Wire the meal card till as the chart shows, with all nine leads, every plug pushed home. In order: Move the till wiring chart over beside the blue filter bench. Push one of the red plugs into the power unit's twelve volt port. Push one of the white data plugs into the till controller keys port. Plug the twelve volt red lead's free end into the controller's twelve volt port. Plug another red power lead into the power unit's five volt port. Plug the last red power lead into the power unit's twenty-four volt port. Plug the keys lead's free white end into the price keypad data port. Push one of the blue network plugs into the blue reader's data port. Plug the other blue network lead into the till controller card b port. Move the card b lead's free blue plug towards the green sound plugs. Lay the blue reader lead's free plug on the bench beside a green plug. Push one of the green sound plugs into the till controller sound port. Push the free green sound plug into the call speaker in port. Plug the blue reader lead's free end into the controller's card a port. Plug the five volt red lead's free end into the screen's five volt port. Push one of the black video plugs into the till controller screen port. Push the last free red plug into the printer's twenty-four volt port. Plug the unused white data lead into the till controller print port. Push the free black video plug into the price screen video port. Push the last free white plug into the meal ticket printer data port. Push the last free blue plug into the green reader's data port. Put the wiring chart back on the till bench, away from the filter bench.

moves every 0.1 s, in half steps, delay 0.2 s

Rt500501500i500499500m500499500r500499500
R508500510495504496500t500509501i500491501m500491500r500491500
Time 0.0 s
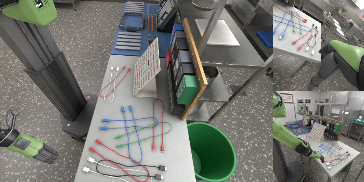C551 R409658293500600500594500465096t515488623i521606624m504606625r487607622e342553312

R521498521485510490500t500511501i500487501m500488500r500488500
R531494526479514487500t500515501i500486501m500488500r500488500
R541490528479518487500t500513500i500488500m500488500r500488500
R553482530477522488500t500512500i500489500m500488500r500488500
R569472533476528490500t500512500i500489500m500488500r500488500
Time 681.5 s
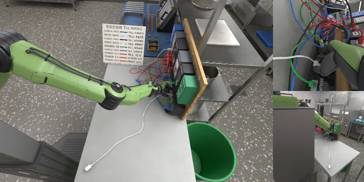C551 R561685391565575488522496597007t516532624i517563625m506544569r490541562e483607332

Rt500499500m500500502r500499501
Rt500501500m500500501
R494490500499500502500i499500500
R479468499497500503500
R463454491494502504500t500499500i499501500
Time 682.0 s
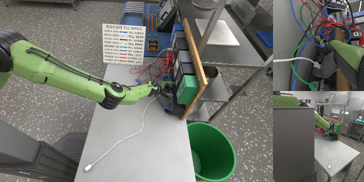C551 R561685392565575488522496597016t515525625i514569626m506544574r490540566e483607332

R450460475490506505500i500500499
R445478458487508506500i501499500
R447500448485510505500
R449514441486512503500
R456522435488512504500
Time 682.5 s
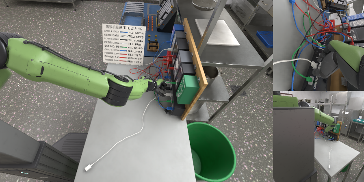C551 R550677386561576479526505596016t515525625i515569625m506544574r490540566e492586325

R464530436490510505500
R474544443492506504500
R486552457494506504500
R503548474496504500500
R511534487496502499500
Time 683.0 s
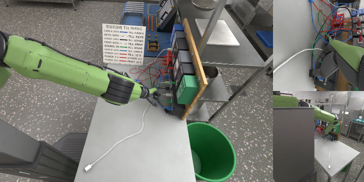C551 R540686370556576467534515593016t515525625i515569626m506544574r490540566e489589318

R508518496498502499500
hold
hold
hold
R514506503501500498500
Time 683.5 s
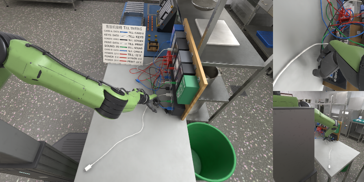C551 R542692367556575464537517592016t515525625i515569626m506544574r490540566e486597316

R528512504
R532510501503498499500
R532500501503498499500
R530492498501498496500
R530488498
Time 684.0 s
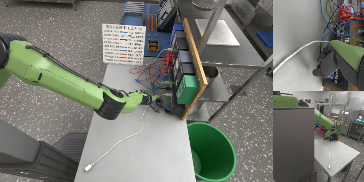C551 R548693368557574466536515592016t515525625i515569626m506544574r490540566e484601318

R530492498501500496500i499500500
R528498500503500499500
R523506502503500499500
R518510502
R514514503i499500499
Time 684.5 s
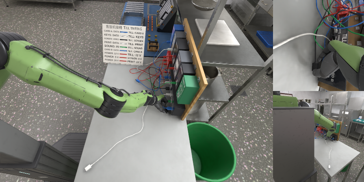C551 R555692368559574468535513593016t515525625i515569626m506543573r490540566e484602321

R508518503m500501502
R497516501
R485514499i499502500m499502504
R474512497497504503500m499503505
R463510495496504505500
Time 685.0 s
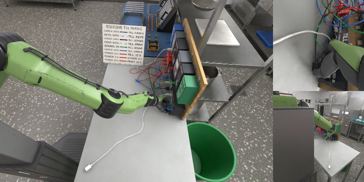C551 R556693368560574468535512593014t515525625i515567625m507541570r490540566e482605322

R459506491494502504500m499503504
R459502489m499504503
R474500490
Rm500502501
Ri500499501m501500500
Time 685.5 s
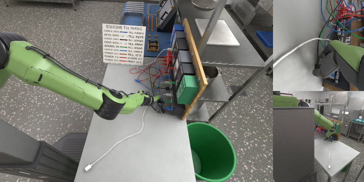C551 R548695367557574466535516592018t515525625i514570625m505545576r490540566e483602319

R498502499500500500500i500499500m501499499
R498500499m500499499
Ri501499500m500499499
Rm500499499
hold
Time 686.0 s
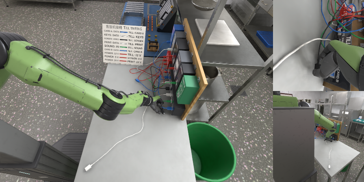C551 R548695367557574465536516592017t515525625i515569625m506545576r490540566e484602318

R499502497m500499499
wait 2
R484502498499502502500
R469502497i500499500
R463500497497502503500
R465498498
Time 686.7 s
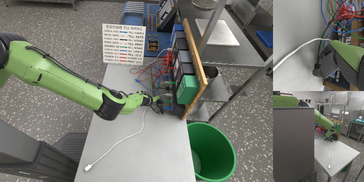C551 R545695366556575465536516592016t515525625i515569626m506544574r490540566e484601317

R480490501
R499482502501500498500
R516480497
R524484492501500498500
R526494482
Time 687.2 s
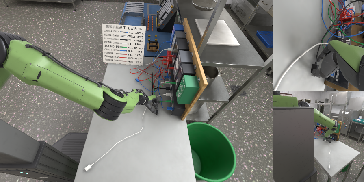C551 R541692366556574463537517591016t515525625i515568626m506544574r490540566e486596316

R522502476i500501500
R503504480499502502500
R484502486497502501500
R474500488497502501500
R472500490497502503500
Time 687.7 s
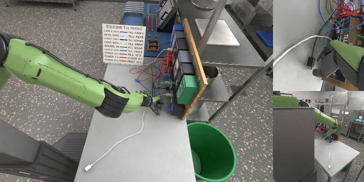C551 R546691362556575463537517591016t515525625i515569626m506544574r490540566e487594316

R482502491
hold
R498500499
hold
hold
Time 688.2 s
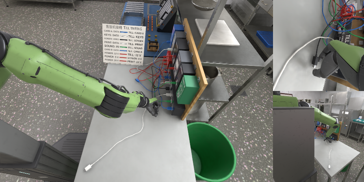C551 R541691360554574461538520590016t515525625i515569626m506544574r490540566e488592315

hold
hold
hold
hold
hold
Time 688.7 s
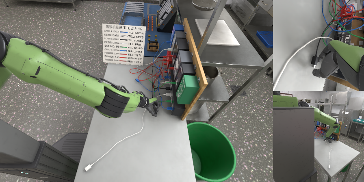C551 R541691360554574461538520590016t515525625i515569626m506544574r490540566e488592315

hold
hold
R496498500
R489496500
R484496498
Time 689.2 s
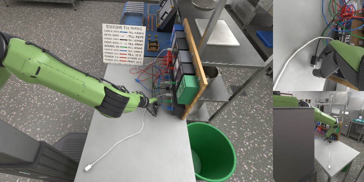C551 R541691360554574461538520590016t515525625i515569626m506544574r490540566e488592315

R482496498497500501500
R482498496
R484498496
hold
hold
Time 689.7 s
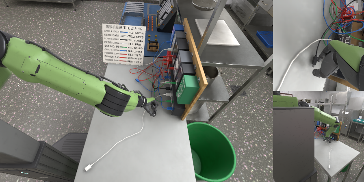C551 R536691359554574460538521590016t515525625i515569626m506544574r490540566e489589315

hold
R494504500
R490506498500502500500
R490506498
R490504498499500502500
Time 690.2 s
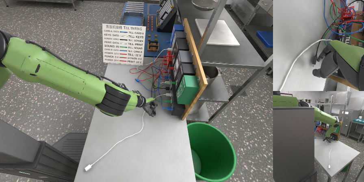C551 R535691359553574460538522590016t515525625i515569626m506544574r490540566e488589315

hold
hold
R498500499500500500500
R500496500
R502486501499500497500
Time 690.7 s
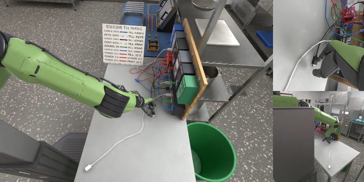C551 R534691359553574459539522590016t515525625i515569625m506544574r490540566e488590314

R502478501
R500484500
hold
R500500500500502500500
hold
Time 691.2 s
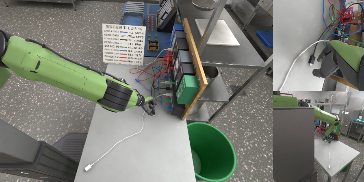C551 R534688359554574459539522590016t515525625i515569626m506544574r490540566e490585316

hold
hold
hold
R499498502500500500500
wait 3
R501496498500510494500t500497500i500503500
R501490496503522486500
